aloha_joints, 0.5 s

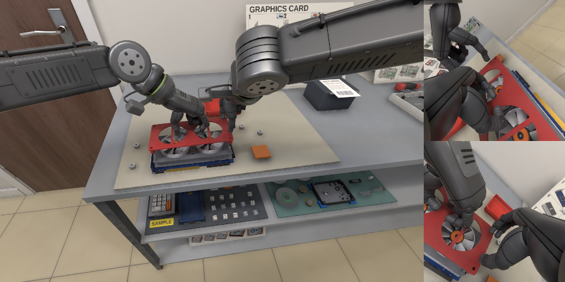R joints 137 36 -121 123 84 -64 85, 472 -98 107, 0 0 -100, 100 2 0, 38, tips 13 14 105, 20 64 106, 5 65 105, -8 34 55, -18 33 50. L joints 108 31 -99 98 123 -54 -30, 473 -11 78, 0 -2 -100, -1 100 -2, 8, tips 14 -22 91, 15 -49 92, 5 -37 57, -9 -35 50, -18 -34 45. Torso joints 532. Base. Camera 134 -11 385, 70 -10 -71, -14 -99 0
[1.888, 0.543, -1.729, 1.712, 2.153, -0.940, -0.519, 0.10, 0.014, -0.022, 0.091, 0.015, -0.049, 0.092, 0.005, -0.037, 0.057, -0.009, -0.035, 0.050, -0.018, -0.034, 0.045, 2.399, 0.634, -2.104, 2.145, 1.460, -1.125, 1.485, 0.47, 0.013, 0.014, 0.105, 0.020, 0.064, 0.106, 0.005, 0.065, 0.105, -0.008, 0.034, 0.055, -0.018, 0.033, 0.050, 0.532, 0.000, 0.000, 0.000]

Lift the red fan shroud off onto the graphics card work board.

[1.905, 0.528, -1.732, 1.702, 2.153, -0.961, -0.507, 0.05, 0.014, -0.023, 0.090, 0.016, -0.044, 0.090, 0.005, -0.037, 0.057, -0.009, -0.035, 0.050, -0.018, -0.034, 0.045, 2.418, 0.656, -2.092, 2.135, 1.492, -1.141, 1.441, 0.47, 0.012, 0.014, 0.105, 0.020, 0.064, 0.106, 0.005, 0.065, 0.105, -0.008, 0.034, 0.055, -0.018, 0.033, 0.050, 0.532, 0.000, 0.000, 0.000]
